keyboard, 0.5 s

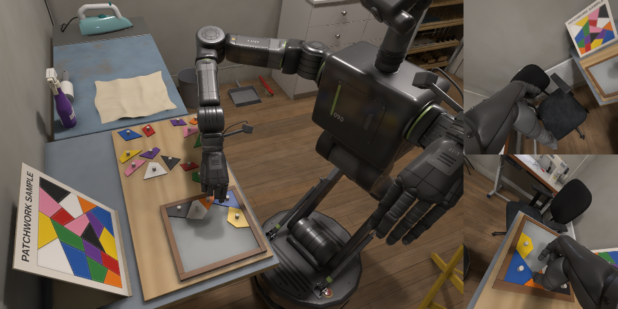R -1 746 585, 0 100 0, 15 0 -99, 15, tips 14 26 125, 15 68 126, 7 43 73, -10 41 63, -22 41 57. L 292 423 311, 0 100 0, 80 0 60, 96, tips 15 12 123, 21 -106 124, 4 -106 125, -13 -107 122, -28 -104 102. Camera 819, 3 71 71, 100 -5 0

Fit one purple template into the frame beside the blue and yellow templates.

R> a102 w89 e9 middle 0 0 2 ring 0 -1 2 little 1 -1 1 L> w1
